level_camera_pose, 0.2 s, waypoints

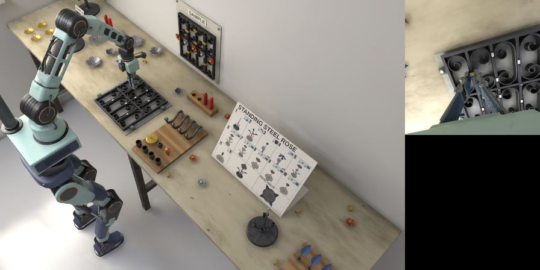R -369 1424 1414, 0 100 0, 67 0 -74, 12. Base. Camera 1468, 0 80 60, 100 0 0
R408856603500600500567500426012 B500500500

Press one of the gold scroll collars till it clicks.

R408852606501600501567500426033
